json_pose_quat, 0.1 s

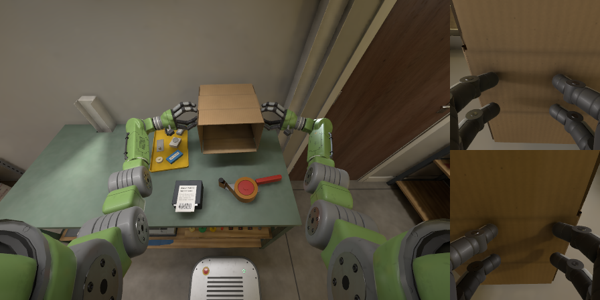R 704 -172 1114, 34 94 1, 0 -1 100, 55, tips 19 -35 147, 18 36 146, -18 35 147, -18 -36 147. L 704 139 1114, 34 -94 1, 1 -1 -100, 54, tips 18 35 146, 18 -35 147, -18 -35 147, -18 36 147. Base. Head 0 52. Camera 111 2 1614, 61 0 -79, 0 -100 0
{"right": {"position": [0.704, -0.172, 1.114], "rotation": [0.123, 0.124, 0.694, 0.699], "gripper": 0.055, "thumb": [0.019, -0.035, 0.147], "index": [0.018, 0.036, 0.146], "middle": [-0.018, 0.035, 0.147], "ring": [-0.018, -0.036, 0.147]}, "left": {"position": [0.704, 0.139, 1.114], "rotation": [0.124, -0.118, 0.693, -0.701], "gripper": 0.054, "thumb": [0.018, 0.035, 0.146], "index": [0.018, -0.035, 0.147], "middle": [-0.018, -0.035, 0.147], "ring": [-0.018, 0.036, 0.147]}, "base": [0.000, 0.000, 0.000], "head": [-0.001, 0.908]}

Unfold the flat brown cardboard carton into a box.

{"right": {"position": [0.705, -0.166, 1.115], "rotation": [0.123, 0.126, 0.690, 0.702], "gripper": 0.054, "index": [0.018, 0.035, 0.147], "middle": [-0.018, 0.036, 0.146]}, "left": {"position": [0.705, 0.132, 1.114], "rotation": [0.122, -0.122, 0.689, -0.704], "gripper": 0.056, "thumb": [0.019, 0.036, 0.146], "index": [0.018, -0.036, 0.147], "middle": [-0.018, -0.036, 0.147]}, "base": [-0.001, 0.002, 0.000], "head": [-0.004, 0.907]}
